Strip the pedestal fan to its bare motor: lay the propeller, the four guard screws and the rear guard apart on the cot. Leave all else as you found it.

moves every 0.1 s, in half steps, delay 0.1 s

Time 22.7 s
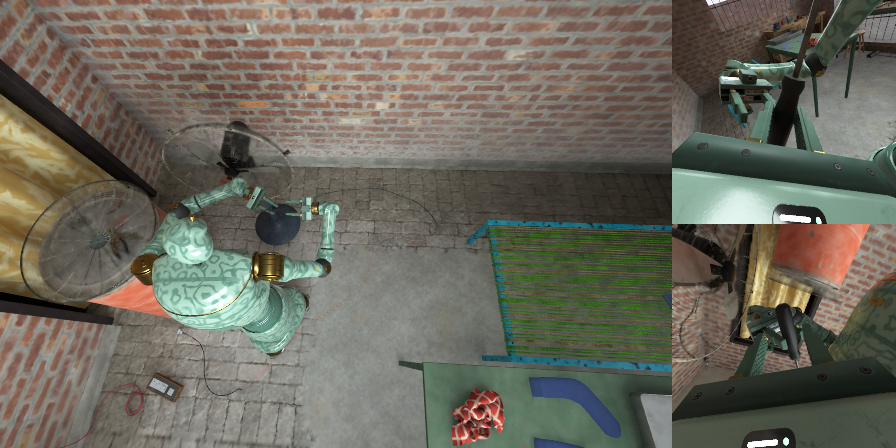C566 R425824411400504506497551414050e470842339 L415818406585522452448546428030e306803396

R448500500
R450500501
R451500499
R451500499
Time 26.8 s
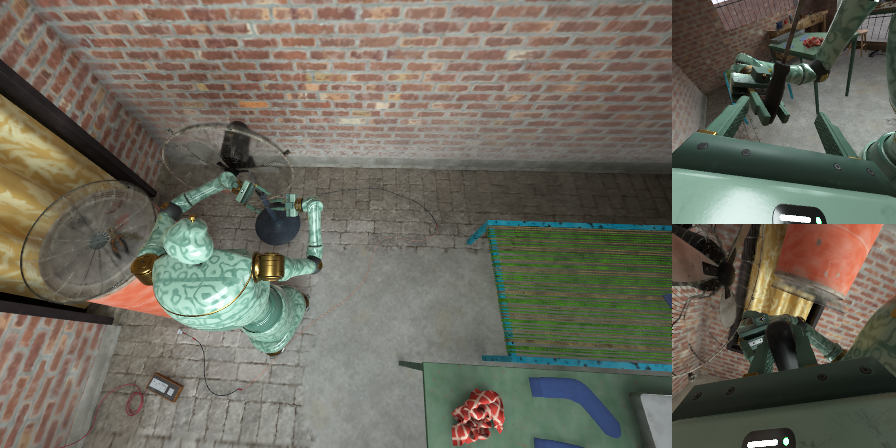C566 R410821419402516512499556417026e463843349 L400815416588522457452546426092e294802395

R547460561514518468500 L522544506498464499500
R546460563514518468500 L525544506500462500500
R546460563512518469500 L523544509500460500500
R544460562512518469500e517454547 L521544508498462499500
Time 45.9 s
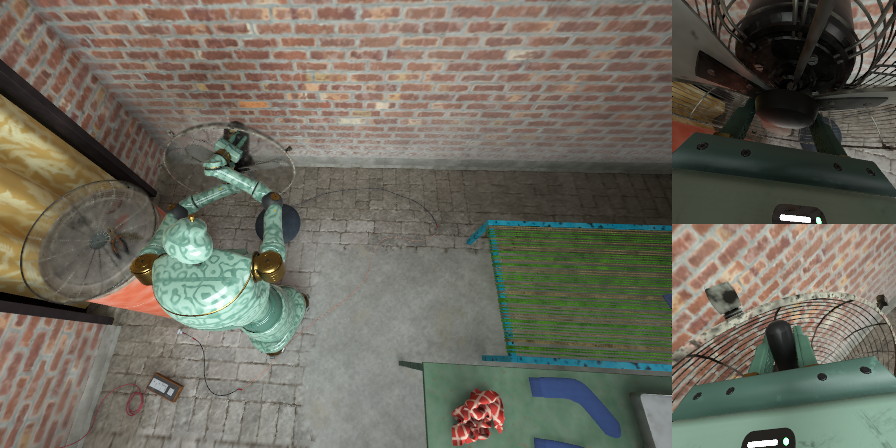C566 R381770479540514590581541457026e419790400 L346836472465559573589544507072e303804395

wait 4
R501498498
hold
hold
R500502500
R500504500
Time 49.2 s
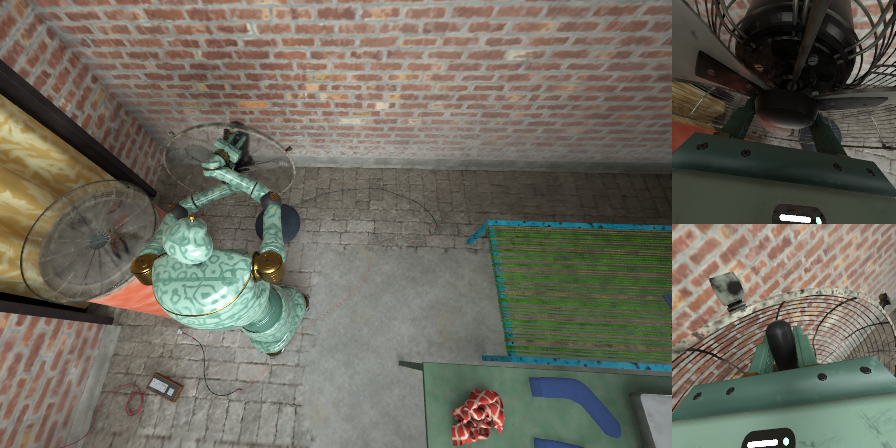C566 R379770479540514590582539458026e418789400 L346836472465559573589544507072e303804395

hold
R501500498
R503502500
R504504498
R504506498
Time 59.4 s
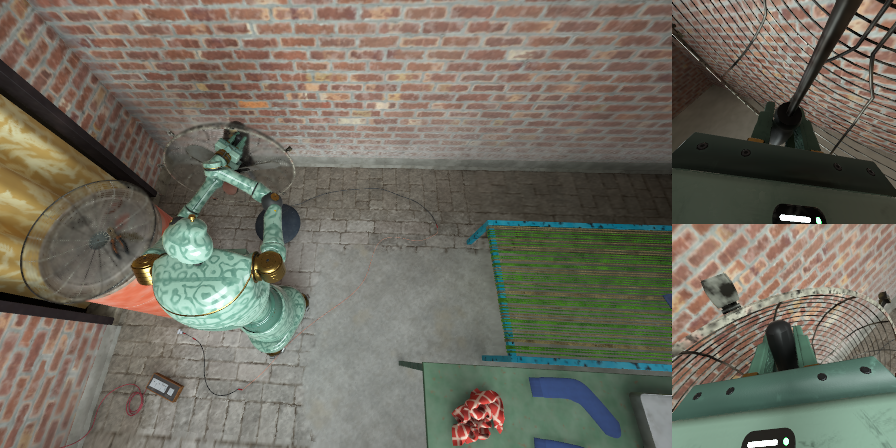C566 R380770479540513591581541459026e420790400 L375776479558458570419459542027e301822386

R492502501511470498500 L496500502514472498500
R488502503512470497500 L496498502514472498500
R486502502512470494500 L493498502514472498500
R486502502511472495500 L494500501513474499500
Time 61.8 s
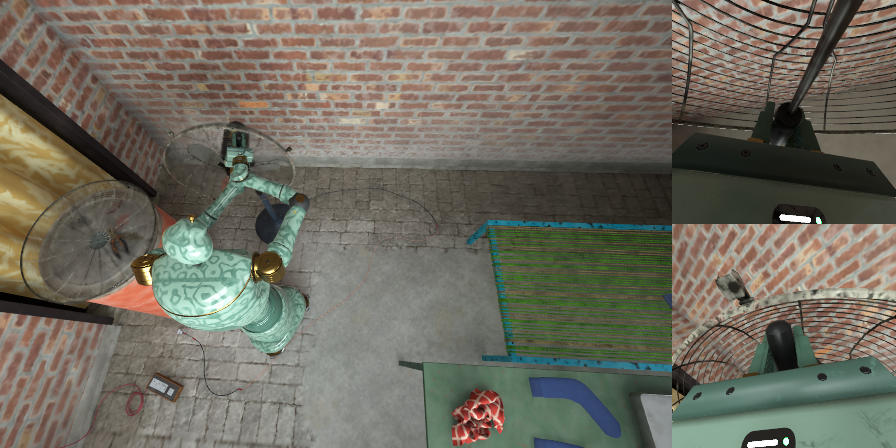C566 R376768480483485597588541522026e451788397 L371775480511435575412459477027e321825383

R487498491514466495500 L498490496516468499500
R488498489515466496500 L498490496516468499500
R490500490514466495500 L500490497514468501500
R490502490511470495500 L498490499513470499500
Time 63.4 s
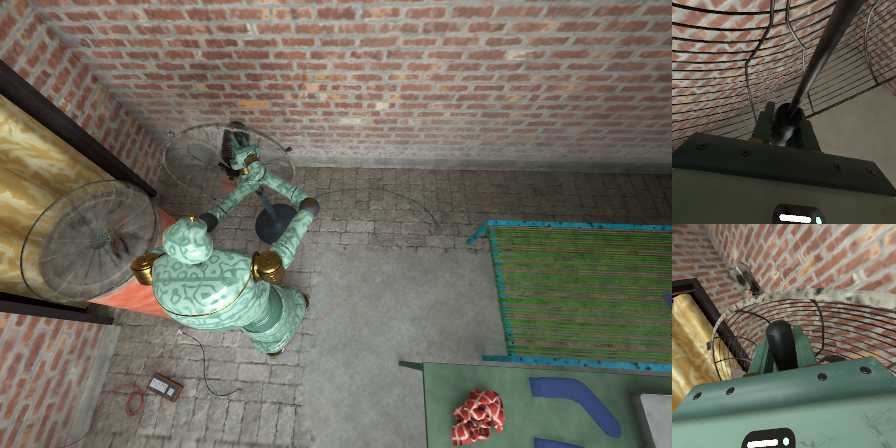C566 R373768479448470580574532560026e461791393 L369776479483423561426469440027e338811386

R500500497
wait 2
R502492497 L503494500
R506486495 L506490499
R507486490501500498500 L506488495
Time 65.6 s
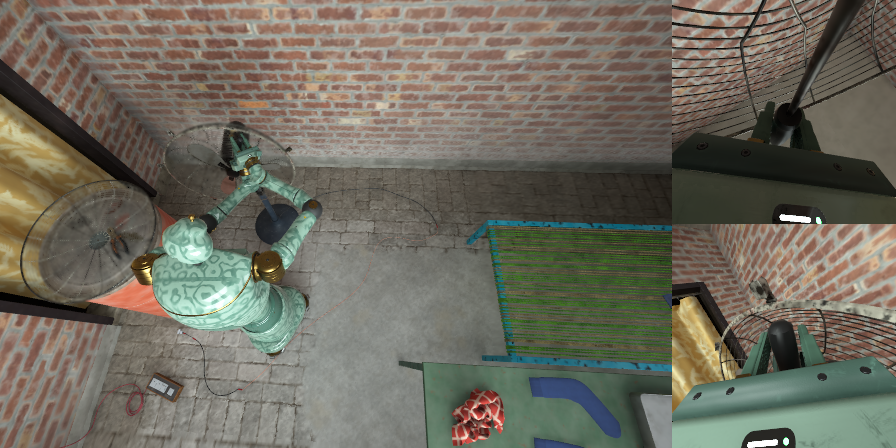C566 R376765474450466579575528560038e464792391 L371773475486419558426470440027e336813385

R503500502484516498500
R505502504480522497500
R505504504478522499500
R505506504478522499500
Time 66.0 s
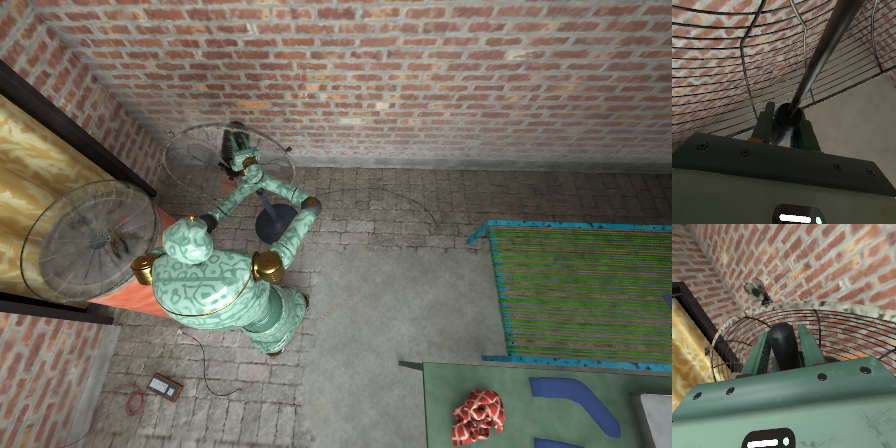C566 R376765475459476588582534547038e462786393 L371773475486419558426470440027e336813385

R504504501478522499500
R504504501478520499500e479474512
R504502501477520501500
R506502502477522501500
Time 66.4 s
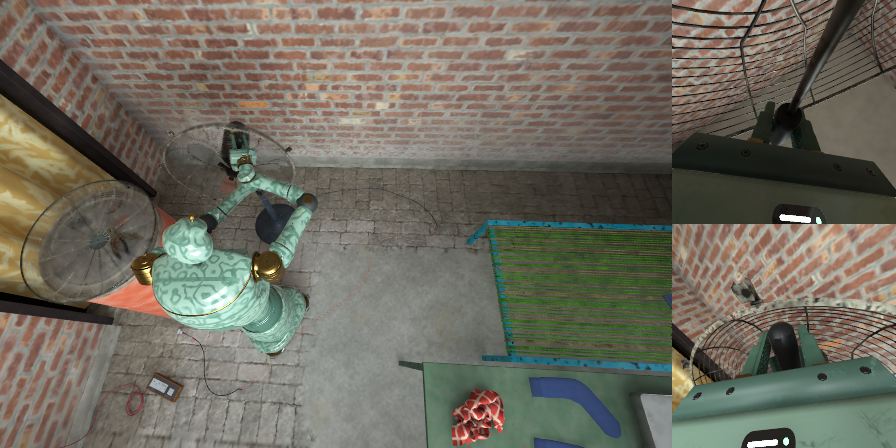C566 R377767475473492596588539528038e458781395 L371773475486419557426470440027e336813385

R504504501477522501500
R506504499476520502500
R504504498478520504500
R506504499478520504500
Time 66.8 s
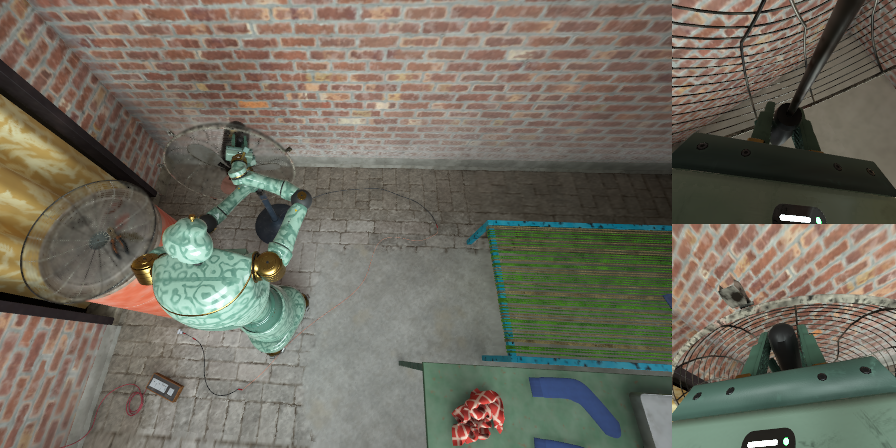C566 R378768476487507599590543509038e453779397 L371773475486419558426470440027e336813385

R506504499478520504500
R504506498478520504500
R504504498478520506500
R504504495478520506500
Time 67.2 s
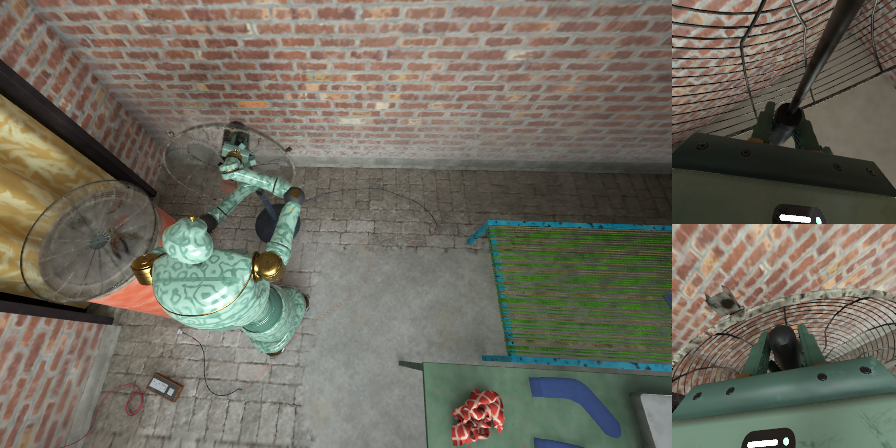C566 R379770475502525597588545486038e443777400 L371773475486419558426470440027e336813385

R504504495478520506500
R504504495478520506500
R504504495481518506500
R502502497488512503500
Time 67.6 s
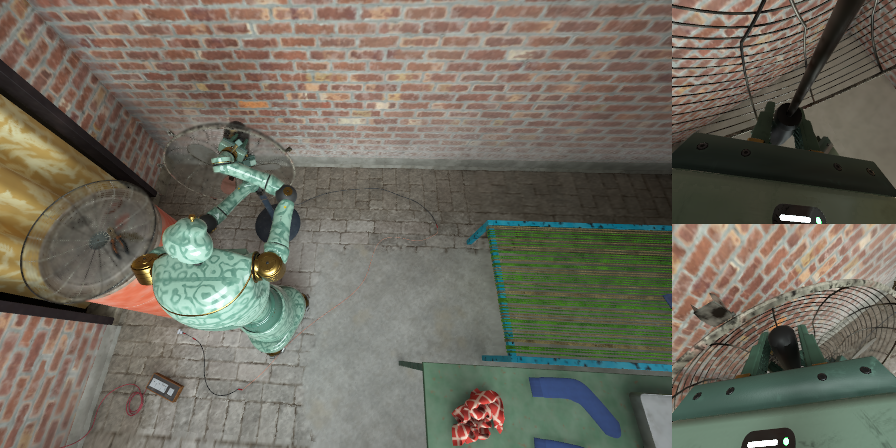C566 R380771475514541590583545466038e434775401 L371773475486419558426470440027e336813385

hold
hold
hold
R500498497500500500462
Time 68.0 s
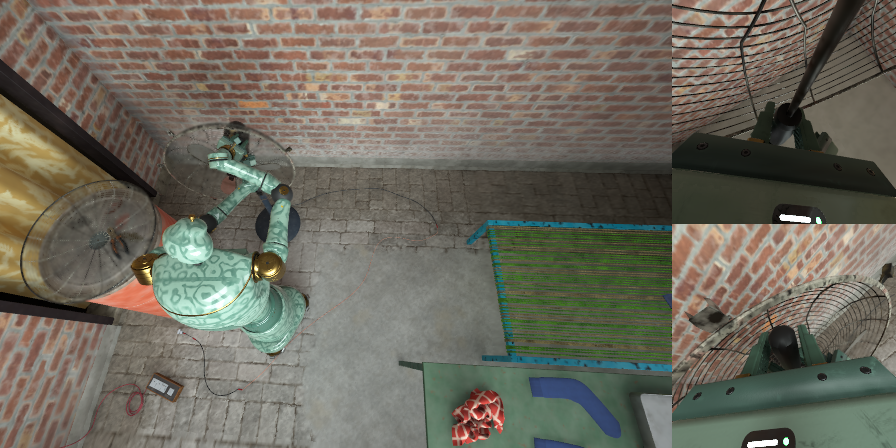C566 R380771475517545588581545462038e433775401 L371773475486419558426470440027e336813385

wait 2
R498498499
hold
L502498497502500501500
hold
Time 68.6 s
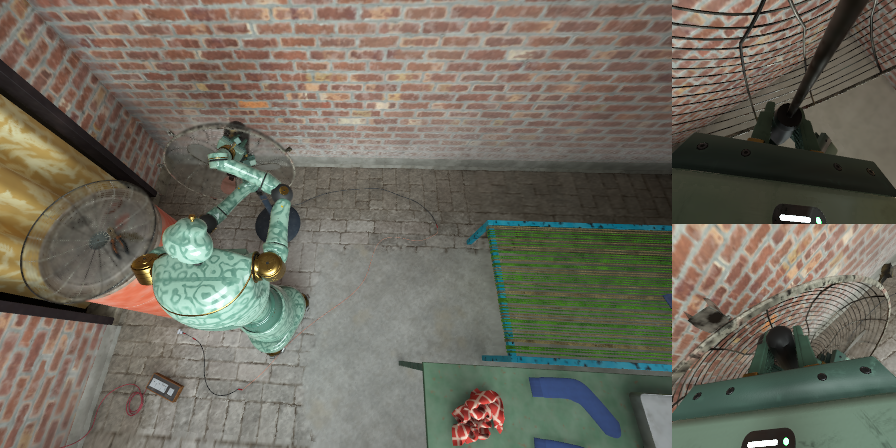C566 R380771475517545588581544461026e433775401 L371773475485420558426471440027e336813385

hold
L502498497502500501520
hold
hold
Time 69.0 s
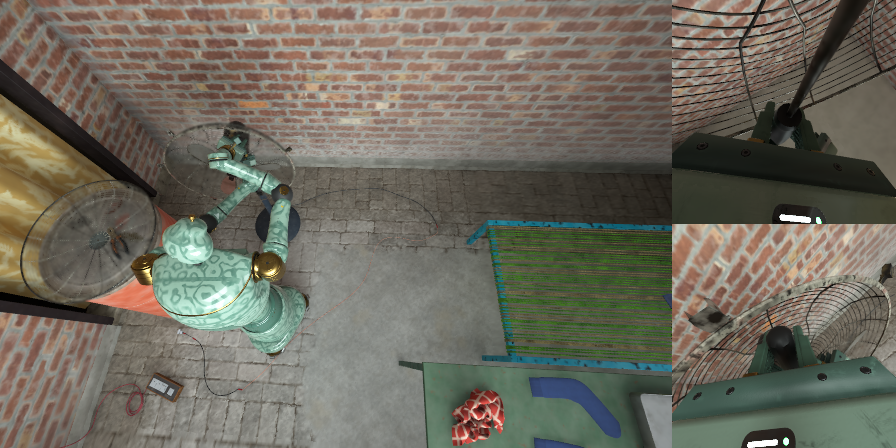C566 R380771475517545588581544462026e433775401 L371773475485419557426471440046e336813385

hold
L500502497
L503518485
L506536472
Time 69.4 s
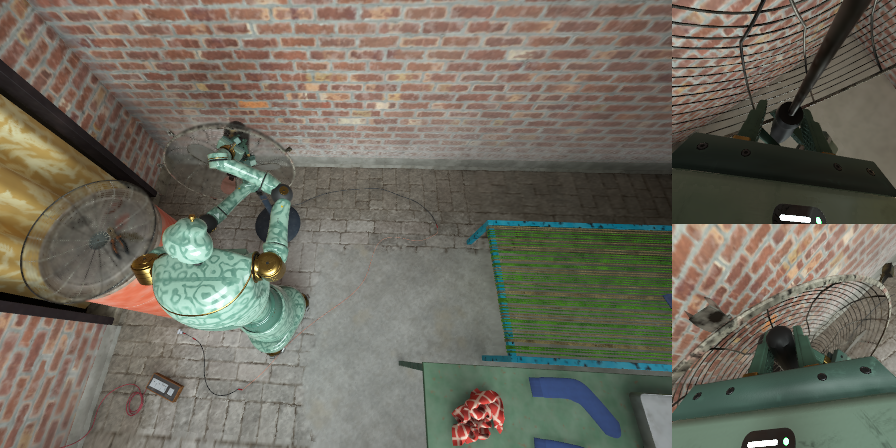C566 R380771475517545588581544462026e433774401 L371773474486419557426471440047e336813385

L508544466
L509546464
L508554459500500500500
L506558458e489540475
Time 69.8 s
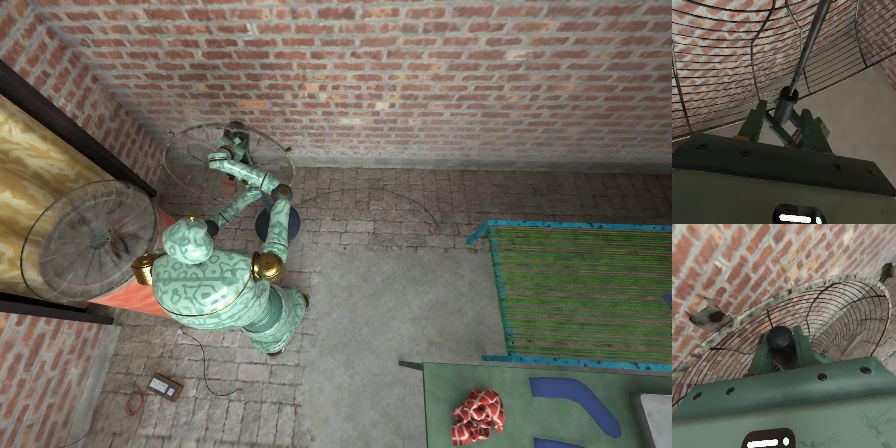C566 R380771475517545588581544462026e433774401 L373785466486419557426470440047e335823379

Re506494499 L504538471e491522486
Le496506495
hold
hold
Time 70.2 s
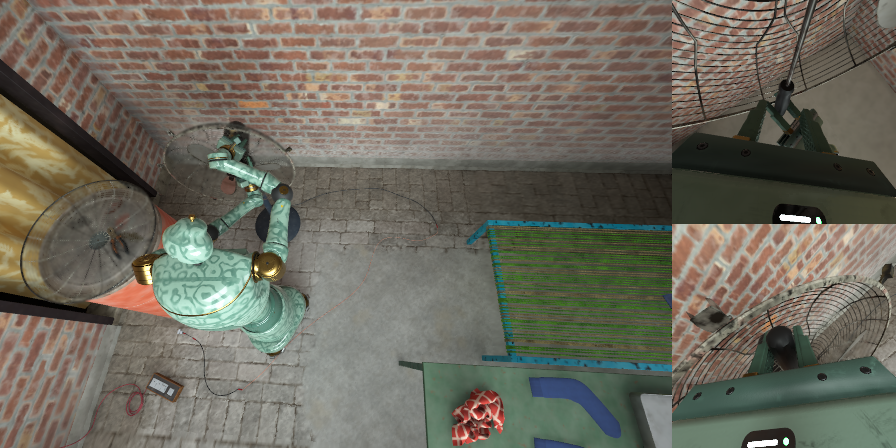C566 R380771475517545588581544462026e433774401 L374790463486419557426470440047e334826377

L490506497495500516540
L478512494492500531540
L469514492490502537534
L470512493490502537500
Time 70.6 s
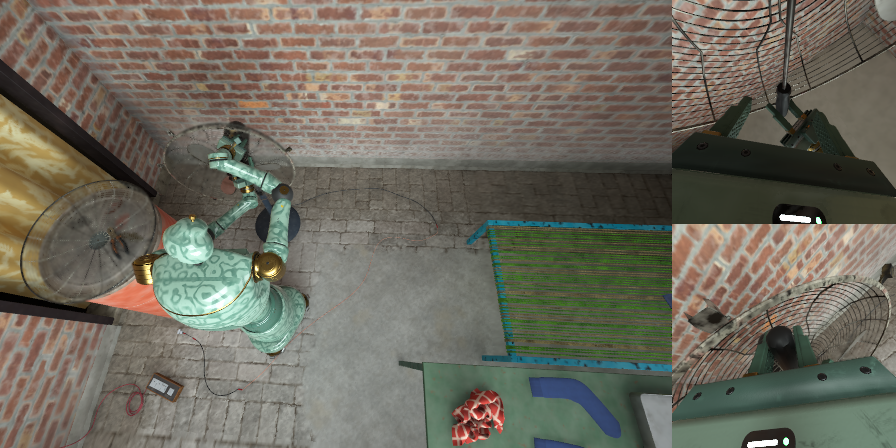C566 R380771475517545588581544462026e433774401 L371792462498420560431457441087e326832375

L472512494490502537500
L472512494491502536500
L469512495493502537500e418510487
L468512496493502537500e418504487
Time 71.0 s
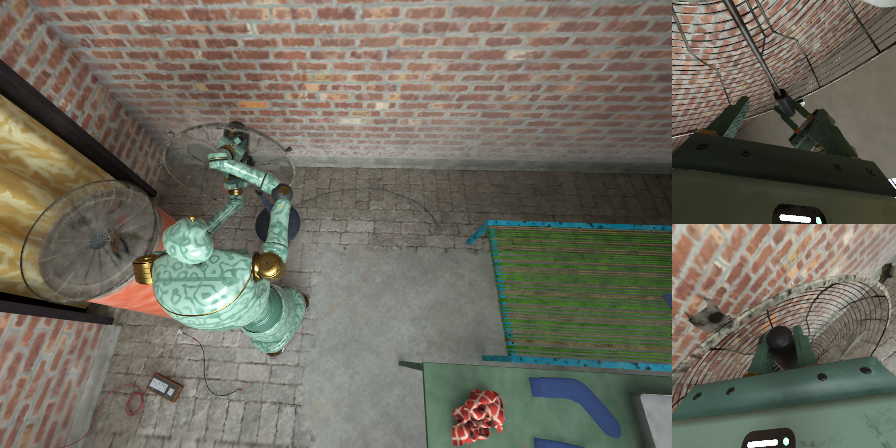C566 R380771475517545588581544462026e433774401 L364795461522429567448433446092e304840370

L468514496491502536500e425502485
L468514496490502537500
R501498498 L469512495490502537500
L469514495491502536500
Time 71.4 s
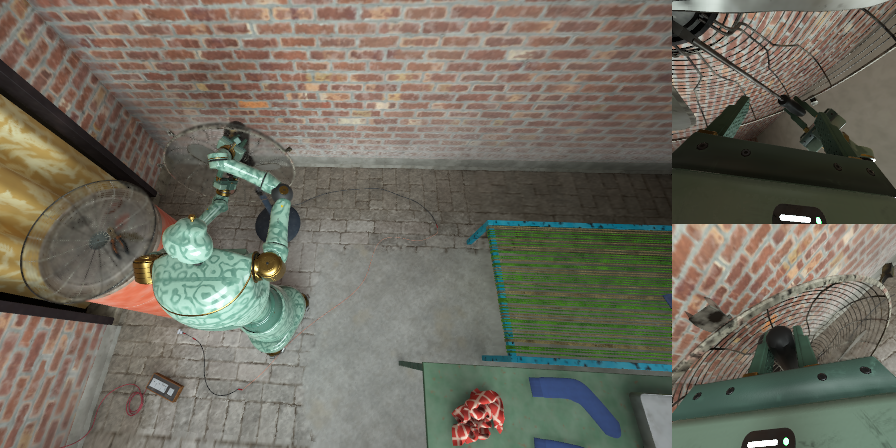C566 R380771475517545588581544462026e433774401 L358797461539441571466419452092e292840367

L469514495491502536500
L471514496493502537500
L472516497492502539500
L477516498490502537500
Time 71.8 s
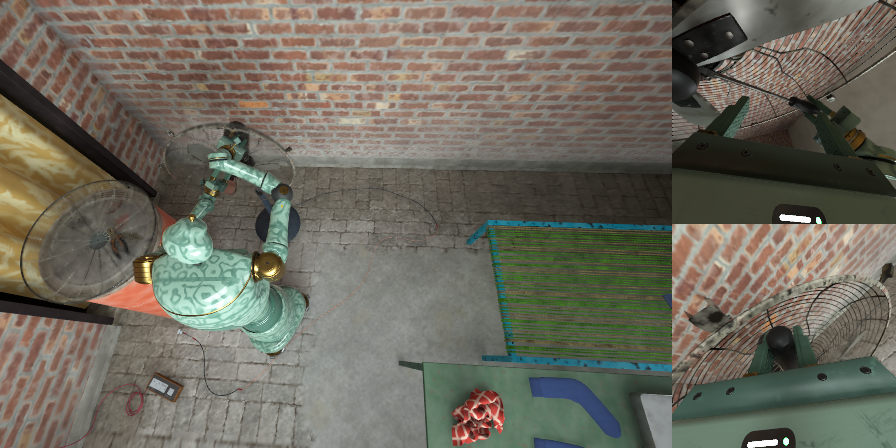C566 R380771475517545588581544462026e433774401 L350801460556462574492409458092e280840362

L481518496491502536500
L482520497491500536500
L484522501490498537500e505506494
L487522501490498537500e506502499
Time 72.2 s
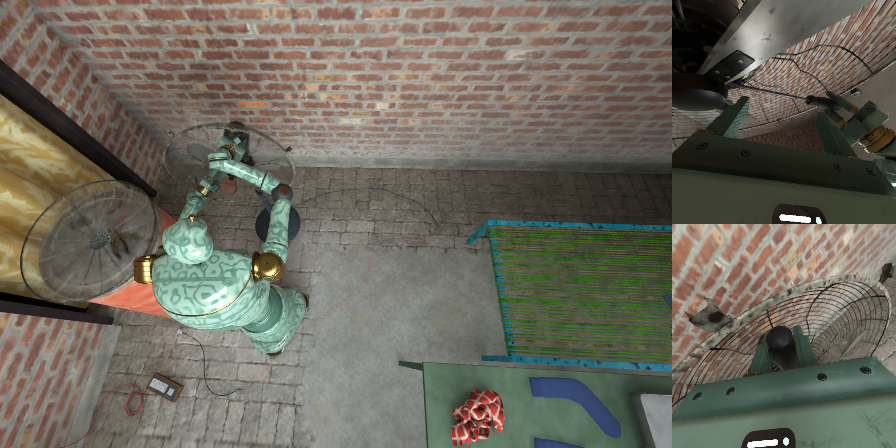C566 R380771475517545588581544462026e433774401 L346805460563483576518408465092e279842359

L490522500491496536500
L492524501493492537500
L495524504493490537500
L496524505493490537500
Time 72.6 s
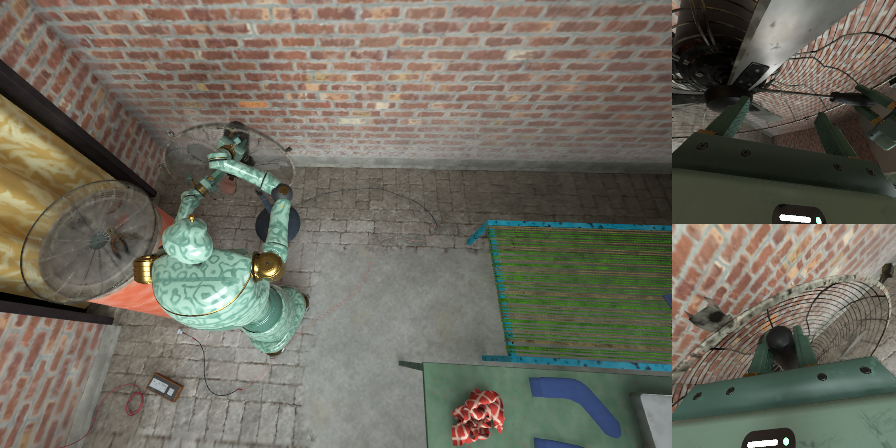C566 R380771475517545588581544462026e433774401 L344810460561503579541413471092e280841360

L499526504493490537500
L502528504491490536500e518498516
L505528504491490536500e524498518
L506526505493492537500e523494519
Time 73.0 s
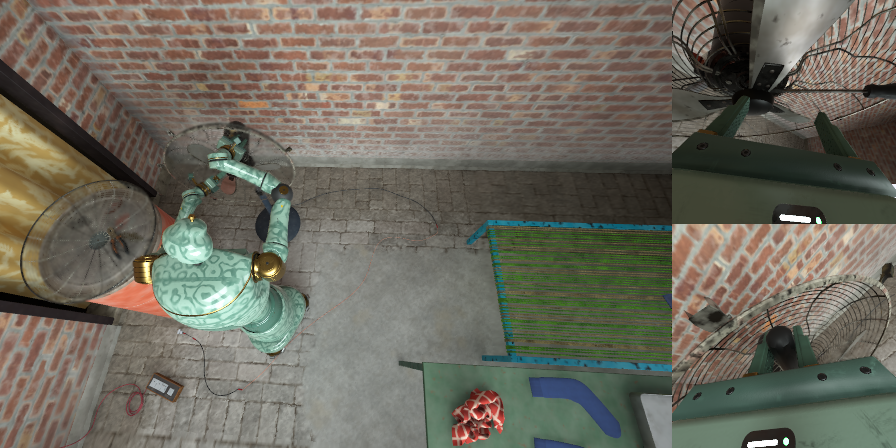C566 R380771475517545588581544462026e433774401 L345817462550525583567428482092e284840364

L506526505493492537500e522492521
L506526505493490537500
L505528504493490537500
L505526504493490537500
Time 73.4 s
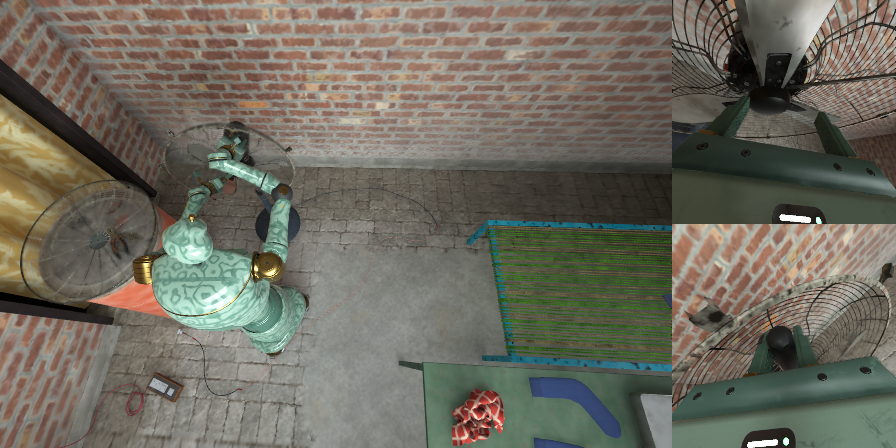C566 R380771475517545588581544462026e433774401 L346823463534541584585449490092e289838368

L505526504491490536500
L505524504492490534500
L505524504494490535500
L505524504493492537500
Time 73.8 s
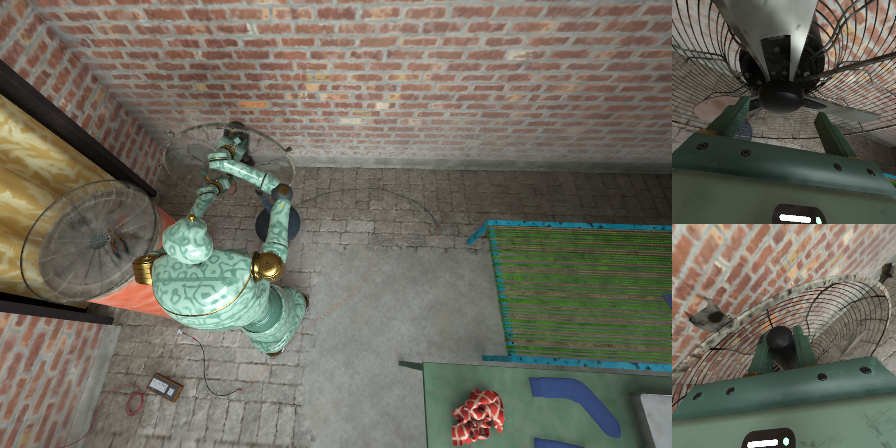C566 R380771475517545588581544462026e433774401 L347829464515553584596473500092e295836373

L505522504493492537500
L503522502493490537500
L503522502491490536500
L503520502492490534500
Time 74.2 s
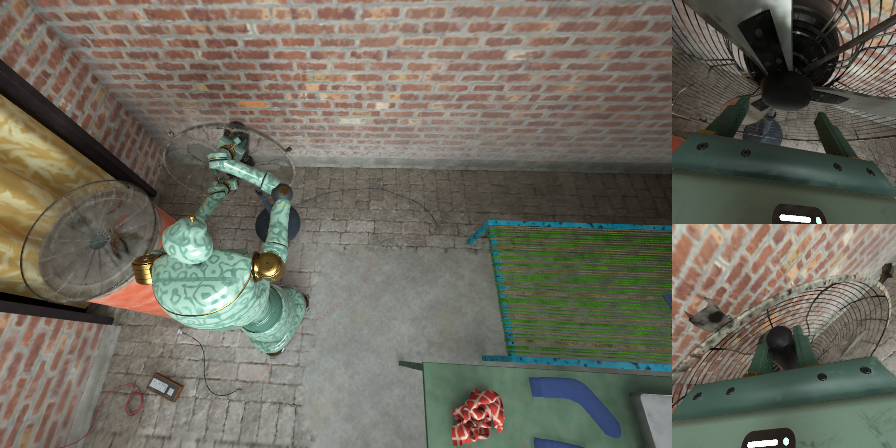C566 R380771475517545588581544462026e433774401 L348834465494559580600501508092e304834377

L502510501497494520500
hold
hold
hold
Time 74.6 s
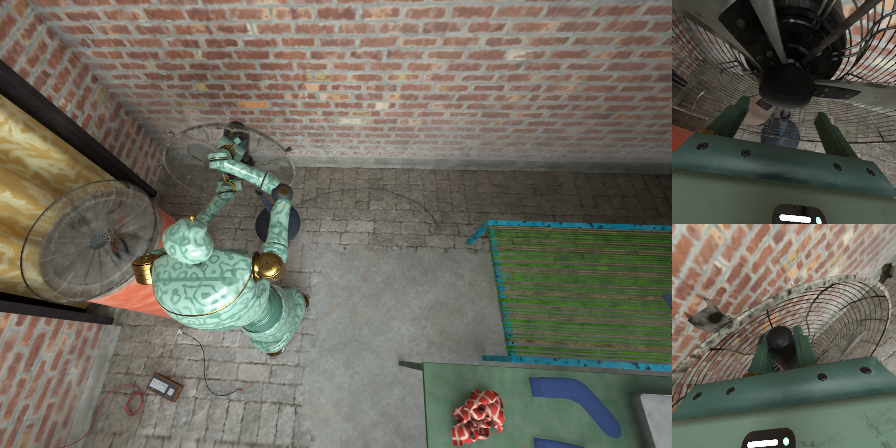C566 R380771475517545588581544462026e433774401 L348836465486559579599510510092e307833378

L501500498
hold
L501500498
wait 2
L495502514491500499500
L490504530485500497500
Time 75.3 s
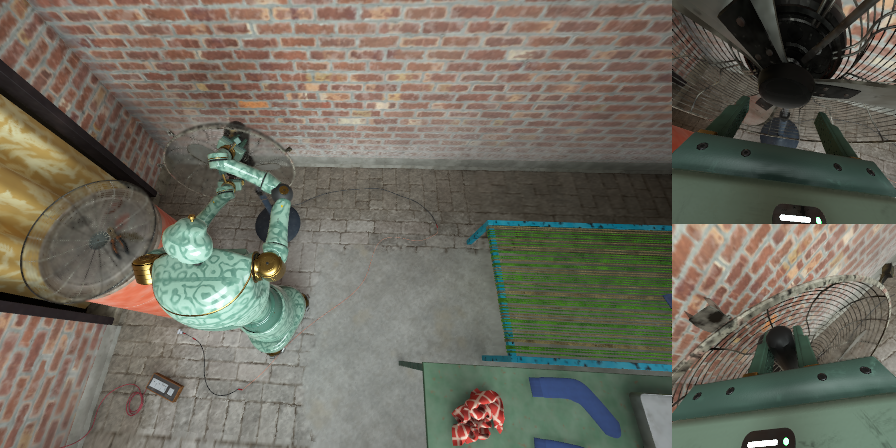C566 R380771475517545588581544462026e433774401 L348836466486560579599510510092e307832379

L492502534490500497500
L496500526
L497498515
L497496508502500501500
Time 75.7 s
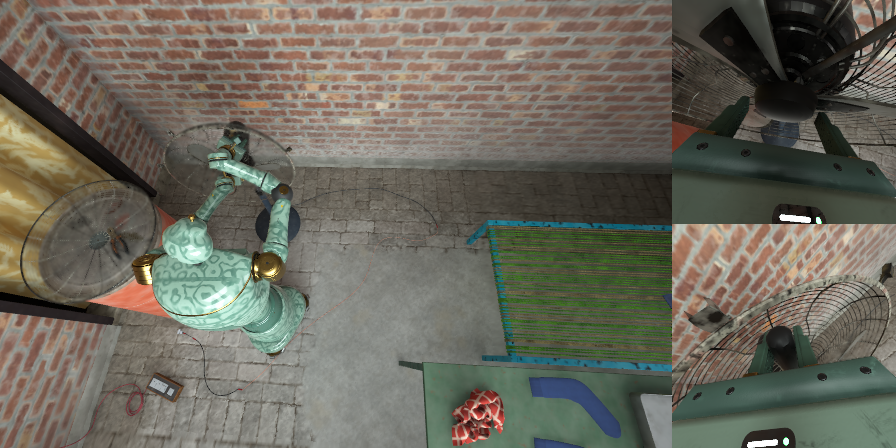C566 R380771475517545588581544462026e433774401 L347837471487566575599509509092e308828382

hold
L501498498
hold
hold
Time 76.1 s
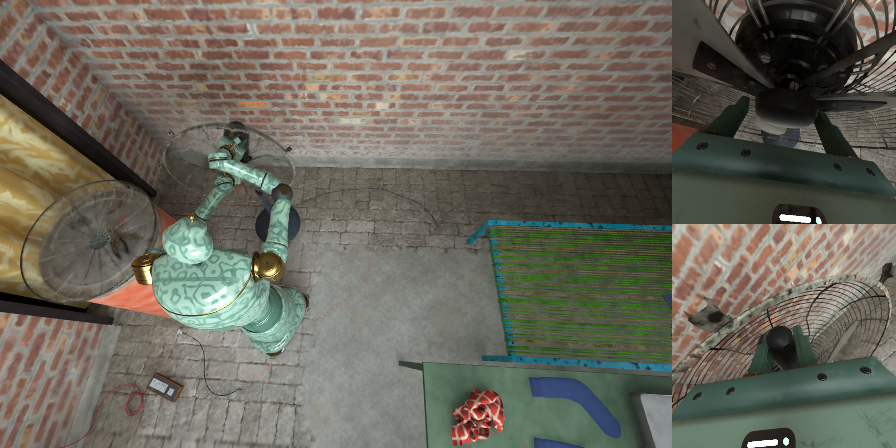C566 R380771475517545588581544462026e433774401 L346837473487565575599509509092e308828382

hold
L498496499
L500496497
hold
hold
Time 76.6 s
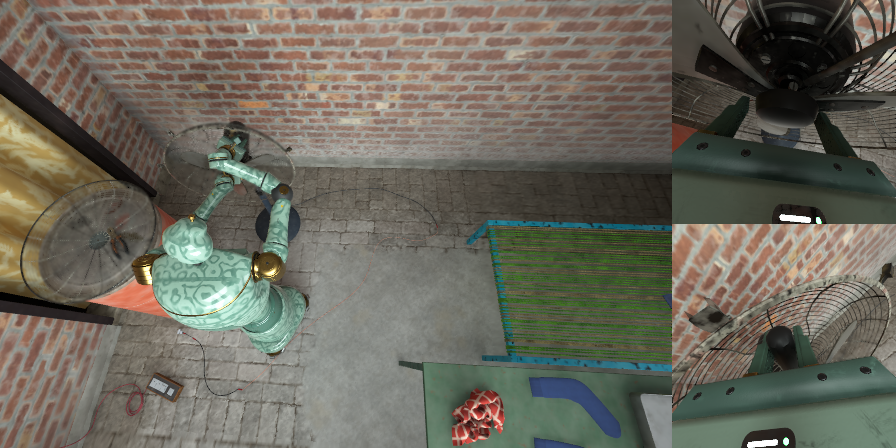C566 R380771475517545588581544462026e433774401 L346836472487565575599509509092e308828382

hold
L500500500500500500474
hold
hold
hold
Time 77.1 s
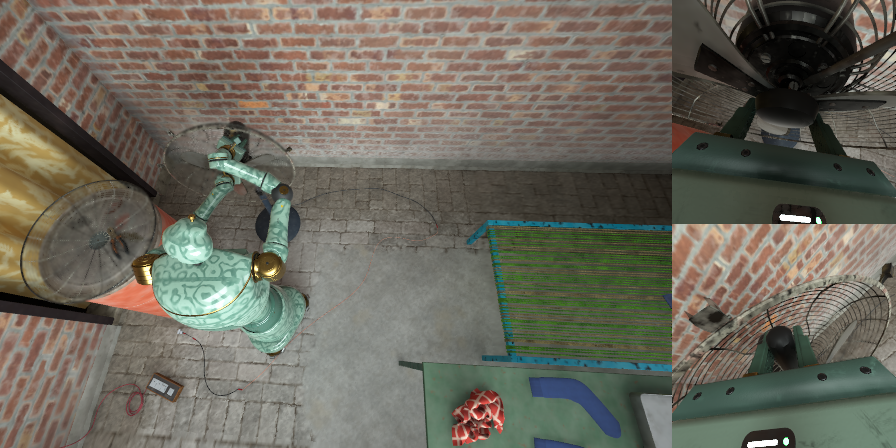C566 R380771475517545588581544462026e433774401 L346837473487565575599509509072e308828382

L501498498500500500493
L501498498500500500504
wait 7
L498498499499500512500
L496496499498500523500
L496496499497500528500
L496496499497500528500
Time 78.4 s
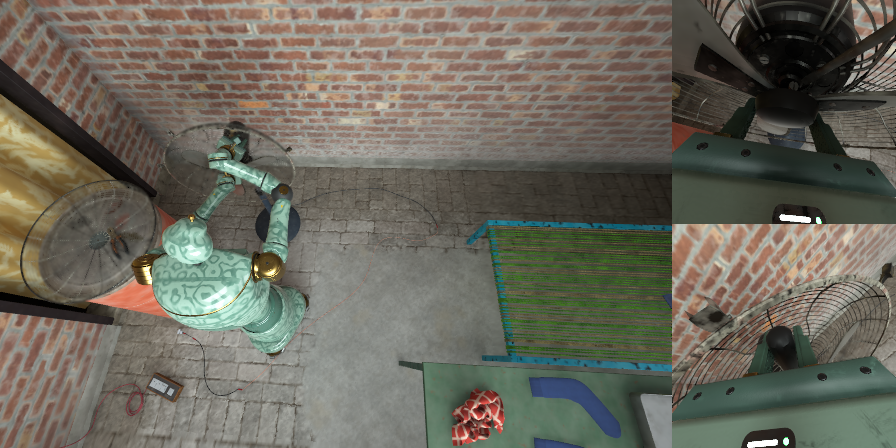C566 R380771475517545588581544462026e433774401 L346837472480564574597520509072e310826383

L496496499499500529500
L496494499498500526500
L498496499498500516500
L498496499
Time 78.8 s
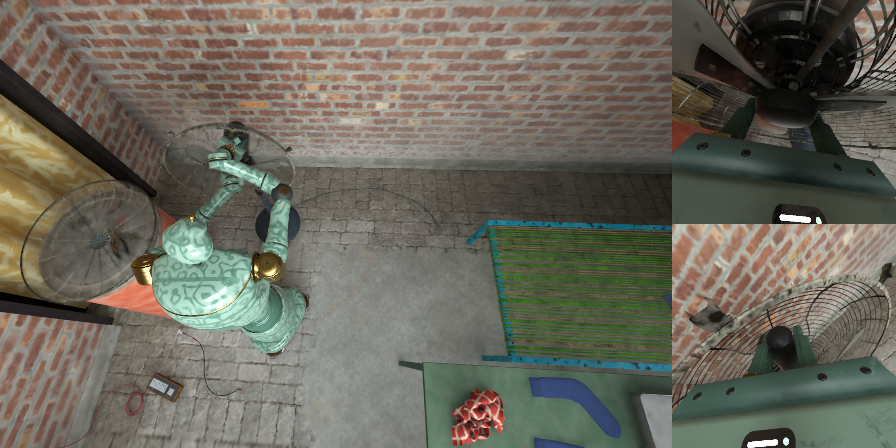C566 R380771475517545588581544462026e433774401 L345836472467561573591540508072e313824385

hold
hold
L500496500500502500520
hold
L501498498500500500500
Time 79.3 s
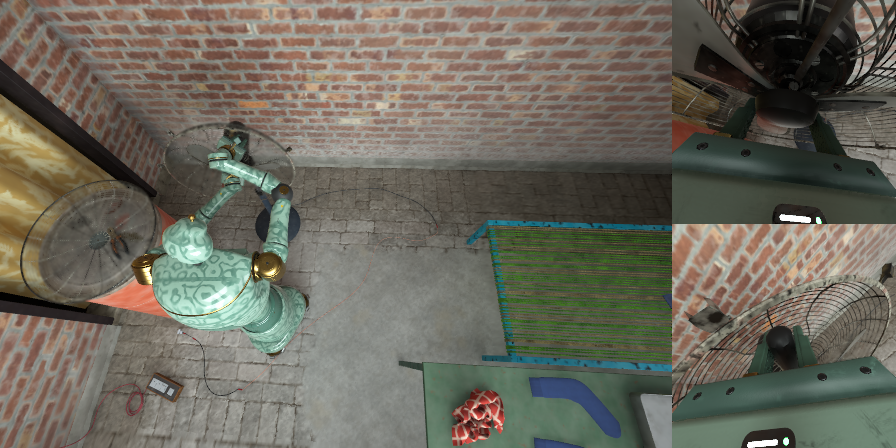C566 R380771475517545588581544462026e433773401 L345836473467560573591540508092e313824385

hold
L501498491
L504496478
L507494470
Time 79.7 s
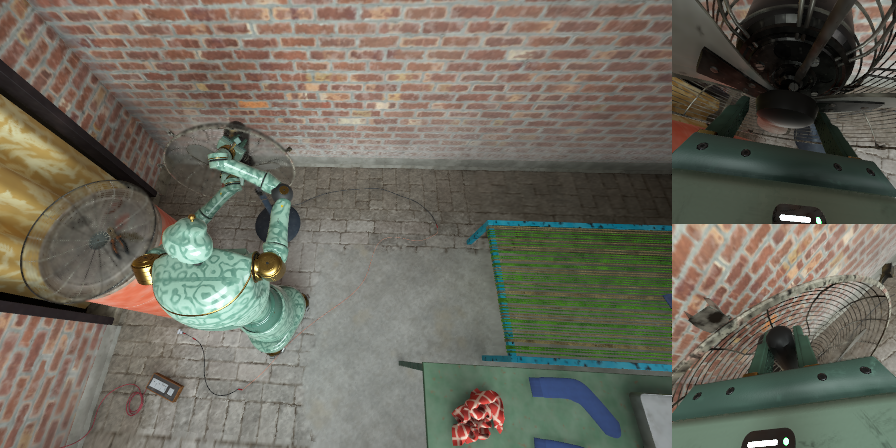C566 R380771475517545588581544462026e433774401 L345836471467560573591540508092e313825384

L510492470
L515496469502500497500
L524502470505502494500
L537508473509502487500
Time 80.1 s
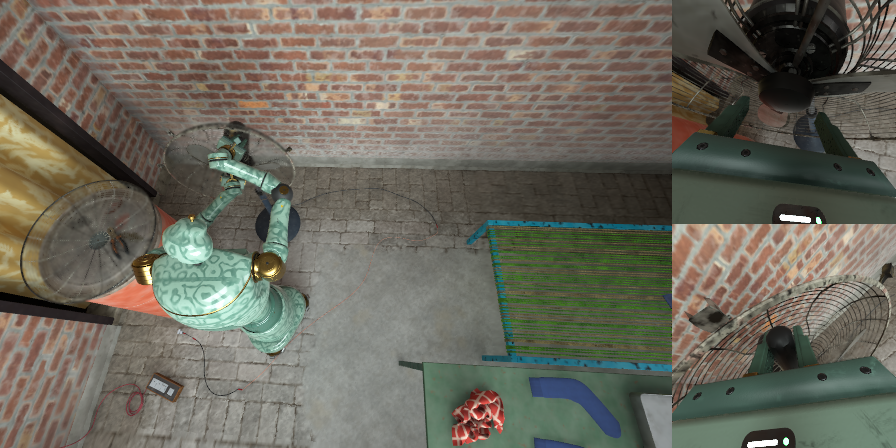C566 R380771475517545588581544462026e433774401 L348835465468560573592539508092e314829381

L550514475516504477500
L558520475518506471500
L565524475520506470500
L569524476522506469500
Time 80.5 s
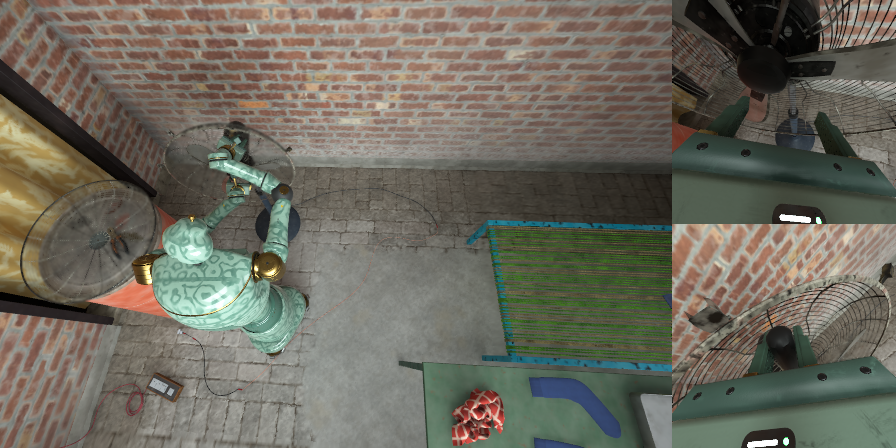C566 R380771475517545588581544462026e433774401 L359839460481555581597521508092e314834376

L572524476522508469500
L569524476521508468500
L569522476521506468500
L569524476521506468500
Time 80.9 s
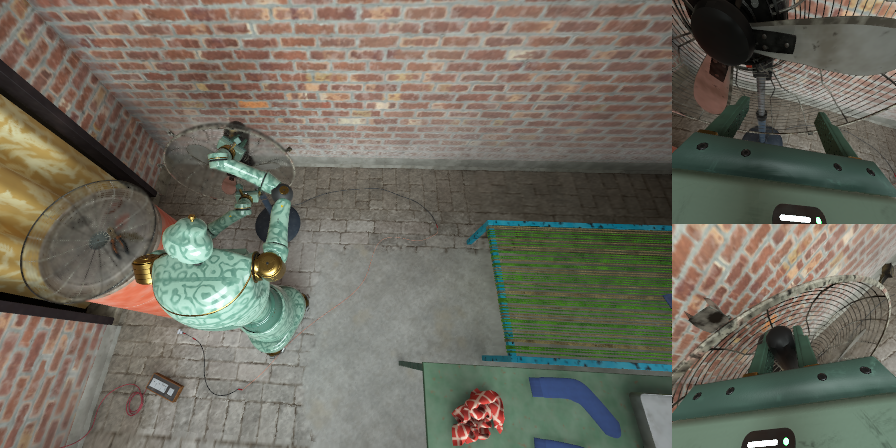C566 R380771475517545588581544462026e433774401 L374844455497544590600497505092e315838372

L569522476522508469500
L568522475522508469500
L569522473521508468500
L568520475521508468500
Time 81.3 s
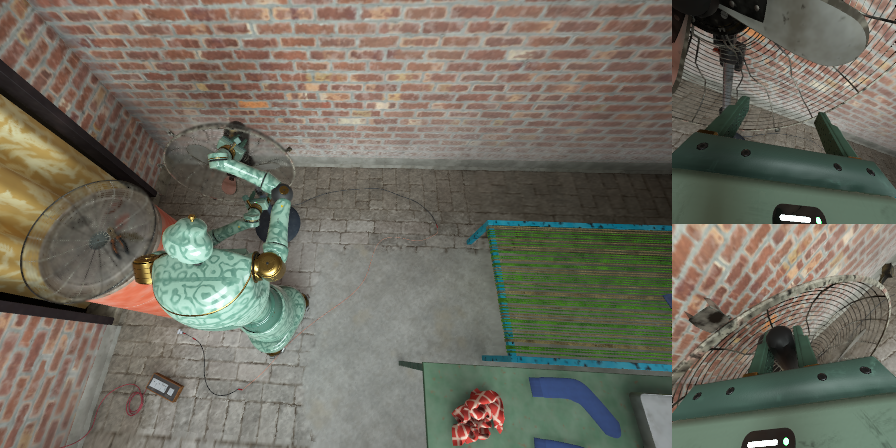C566 R380771475517545588581544462026e433774401 L387849450508530595597477499092e318840369

L566520474522506469500
L562514476522506469500
L554508480521508468500
L542502486519508467500
